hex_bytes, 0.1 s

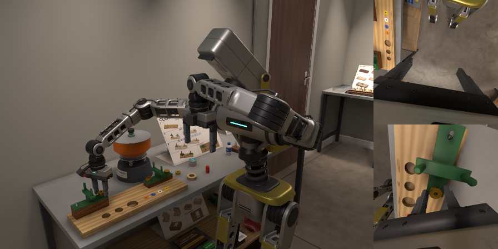R -394 675 1147, 0 100 0, -92 0 38, 39. L 33 380 946, 0 100 0, 68 0 -74, 110. Base. Camera 773, -1 31 95, 100 3 0

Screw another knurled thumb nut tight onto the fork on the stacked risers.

8008008007FE7FF64CA47800800800800800800000800800800
